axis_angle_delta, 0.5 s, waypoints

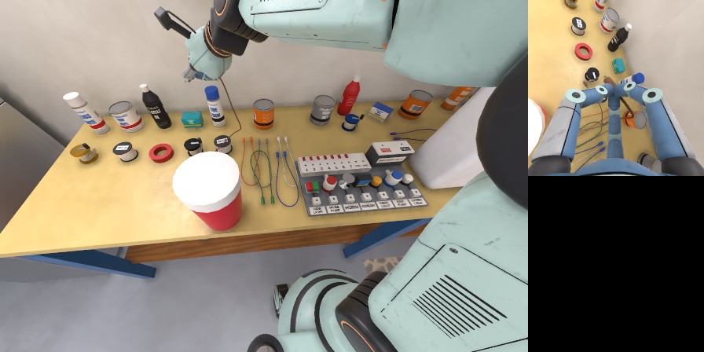R 534 338 421, 58 55 -60, 75 -64 14, 2, tips 0 -13 146, 8 0 143, -6 0 143. Base. Head -5 55. Camera 40 204 639, 57 -5 -82, -9 -100 0

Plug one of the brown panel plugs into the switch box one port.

position: -1.6 -14.0 -7.2; rotation: -0.73 -0.37 0.58 37.9; gripper: 0.0; thumb: 0.0 0.3 -0.1; index: -1.4 -0.3 -0.9; middle: 1.3 -0.5 -0.8
base: 0.0 0.0 0.0
